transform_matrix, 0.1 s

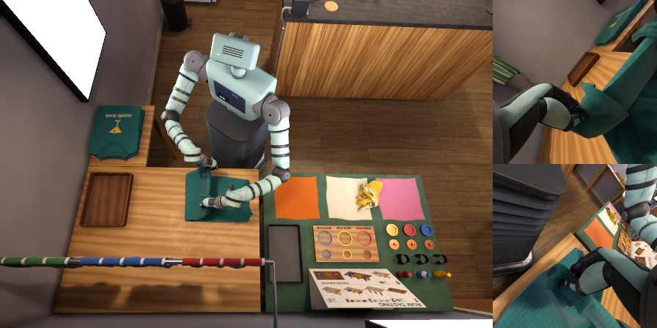R 376 86 182, 12 -17 -98, -57 80 -21, 2, tips 14 34 103, 18 48 104, 4 49 104. L 541 204 180, 16 -13 -98, -57 80 -20, 1, tips 14 -36 103, 18 -50 105, 4 -49 105. Base. Camera 703 486 1495, -32 -18 -93, -58 81 4
right matrix: -0.816 -0.565 0.122 0.376 -0.578 0.798 -0.168 0.086 -0.002 -0.208 -0.978 0.182; gripper: 0.002; thumb: 0.014 0.034 0.103; index: 0.018 0.048 0.104; middle: 0.004 0.049 0.104
left matrix: -0.809 -0.565 0.163 0.541 -0.586 0.799 -0.134 0.204 -0.054 -0.204 -0.978 0.180; gripper: 0.001; thumb: 0.014 -0.036 0.103; index: 0.018 -0.050 0.105; middle: 0.004 -0.049 0.105
base: 0.000 0.000 0.000

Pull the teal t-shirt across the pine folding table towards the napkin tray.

right matrix: -0.816 -0.566 0.121 0.377 -0.578 0.799 -0.165 0.085 -0.003 -0.205 -0.979 0.182; gripper: 0.000; thumb: 0.017 0.059 0.089; index: 0.016 0.030 0.096; middle: 0.004 0.041 0.100
left matrix: -0.809 -0.565 0.161 0.543 -0.585 0.800 -0.132 0.203 -0.055 -0.201 -0.978 0.179; gripper: 0.000; thumb: 0.017 -0.062 0.089; index: 0.017 -0.031 0.096; middle: 0.004 -0.040 0.100
base: -0.022 0.024 0.002
